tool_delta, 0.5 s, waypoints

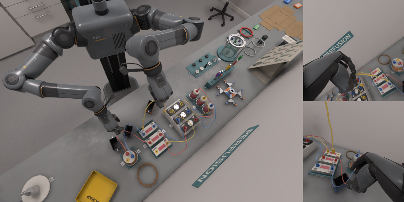R -135 806 200, 28 95 11, 38 0 -92, 33, tips 17 22 124, 26 71 125, 6 71 125, -13 40 67. L 53 537 236, 1 100 0, -62 0 78, 0, tips 17 -39 108, 24 -51 109, 6 -45 65, -13 -42 58. Base. Camera 1780, 5 92 40, 100 -6 0

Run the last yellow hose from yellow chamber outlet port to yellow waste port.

R525501513500500500501t500500500i500501500m500501500r500500500 L500500500500500500501t500495498i500505497m500500500r500500500 B500500500
